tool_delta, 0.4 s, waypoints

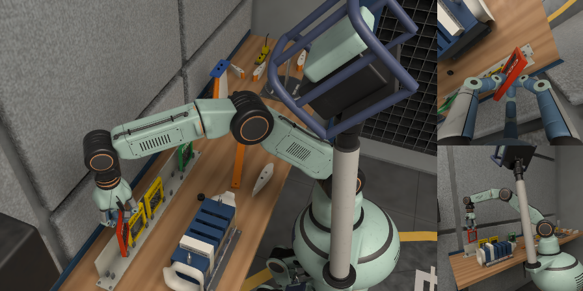R -262 896 657, 0 100 -1, -100 0 -8, 6, tips 0 -15 145, 5 6 143, -7 6 143. Base. Camera 1148, 0 69 72, 100 0 0

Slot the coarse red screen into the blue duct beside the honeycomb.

R501453468501500465501t500522487i489482489m513483488 B500500500
